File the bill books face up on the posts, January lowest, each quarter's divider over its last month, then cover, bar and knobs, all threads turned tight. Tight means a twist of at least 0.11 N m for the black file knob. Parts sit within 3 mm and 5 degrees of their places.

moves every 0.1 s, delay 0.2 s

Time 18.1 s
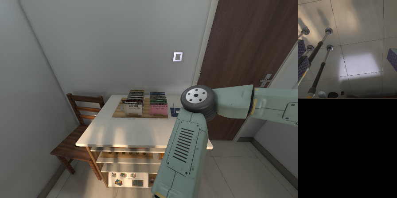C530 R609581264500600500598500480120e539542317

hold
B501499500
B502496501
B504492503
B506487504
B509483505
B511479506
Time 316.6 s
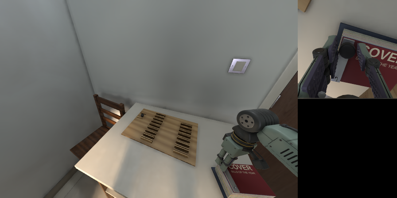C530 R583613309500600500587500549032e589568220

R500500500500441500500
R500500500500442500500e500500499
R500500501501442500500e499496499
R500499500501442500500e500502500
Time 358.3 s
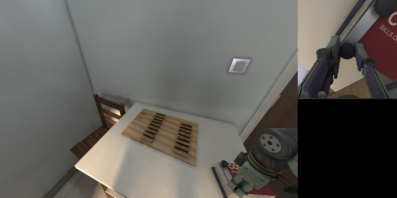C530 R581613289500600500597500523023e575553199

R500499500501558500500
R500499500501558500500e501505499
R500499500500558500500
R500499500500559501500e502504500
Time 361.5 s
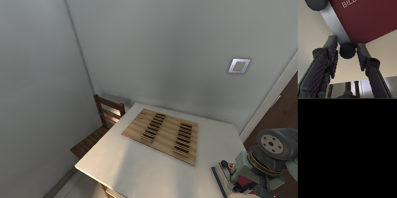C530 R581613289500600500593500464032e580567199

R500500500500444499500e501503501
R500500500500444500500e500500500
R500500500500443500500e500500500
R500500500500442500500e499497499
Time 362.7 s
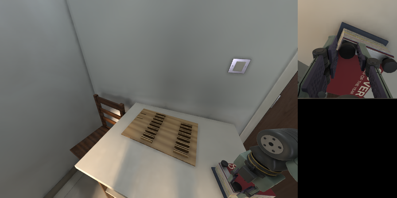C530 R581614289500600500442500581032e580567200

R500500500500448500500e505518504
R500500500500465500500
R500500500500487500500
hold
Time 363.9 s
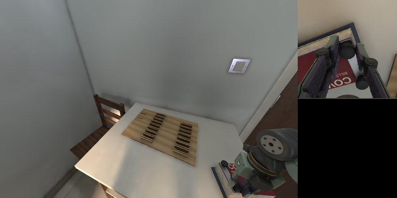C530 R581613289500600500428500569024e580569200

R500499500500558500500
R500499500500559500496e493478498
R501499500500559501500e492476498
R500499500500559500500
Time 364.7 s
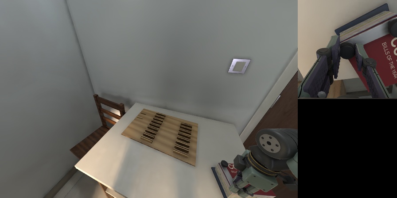C530 R581614289500600500576500565023e575554199

R500499499500559500500
R500499499500559500500e501503499
R500499499500558500500
R500499499500558500500e501503499
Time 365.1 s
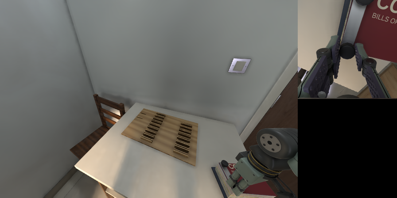C530 R581614289500600500599500486023e575553198

R500499500500558500500
R500499500500559500500e502505499
R500499500501559500500
R500499500501557500500e501504499
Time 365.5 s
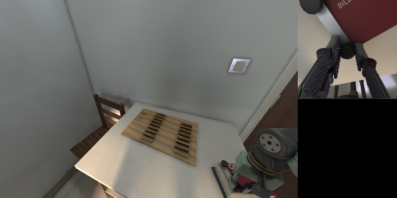C530 R581614289500600500557500418023e575553199

R500499500500559500500
R500499500500559501500e502504500
R500499500501559500500e500502499
R500499500501558500500e501505499
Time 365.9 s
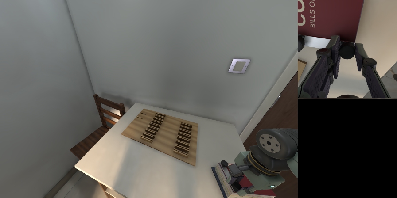C530 R581614289500600500486500401023e575553199

R500499500500558500500
R500499500500549500500
R500499500501535500500
R500499500500521500500e499498500
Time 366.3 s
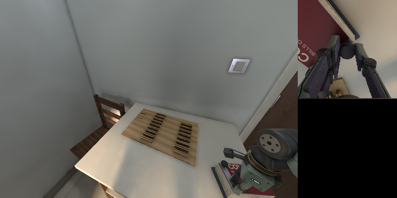C530 R581614289500600500420500439023e574552199

R500499500500515500500e503508500
R500499500500513500500e504510500
R500499500500512500500
R500499500500510500500
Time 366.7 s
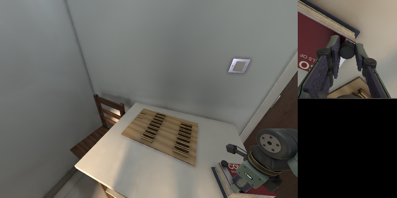C530 R581613289500600500407500463024e575553198

R500499500500510500500
R500499500500508500500
hold
hold
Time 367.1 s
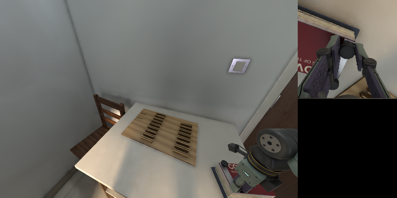C530 R581614289500600500404500473024e574552199

R500499500500501500516
hold
hold
hold
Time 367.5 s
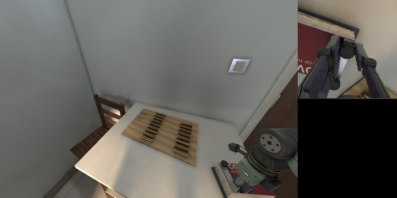C530 R581613289500600500403500475027e574552199

hold
hold
R500499500500500500510
R500490500
R500480500
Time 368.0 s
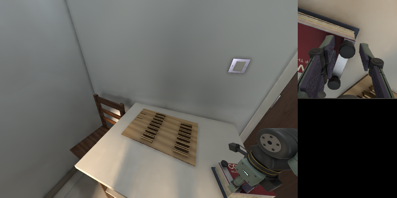C530 R581613289500600500403500475040e574552199

R500469500e499496501
R500463500e500497502
R500459500e501497504
R500461500500500500500e504500506
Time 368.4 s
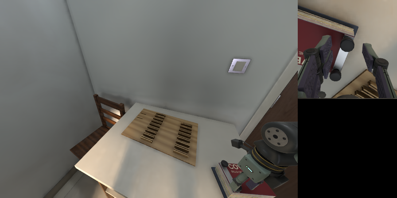C530 R581601289500600500403500475050e574550199

R500474500e504502505
hold
hold
hold
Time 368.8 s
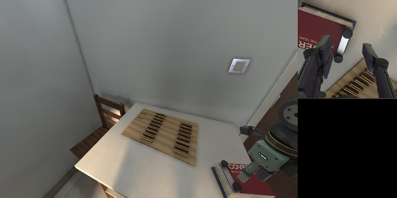C530 R581591289500600501403500475050e575550201

hold
hold
hold
R500501500
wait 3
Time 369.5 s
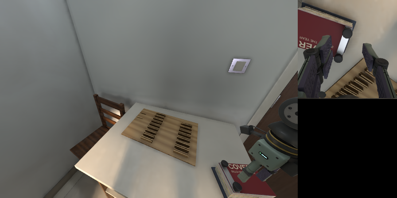C530 R581591289500600500403500475050e575550201

hold
hold
hold
hold
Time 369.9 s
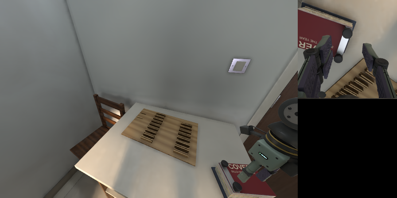C530 R581591289500600500403500475050e575550201

hold
hold
hold
hold
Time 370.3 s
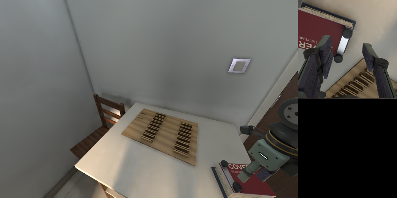C530 R581591289500600500403500475050e575550201

done
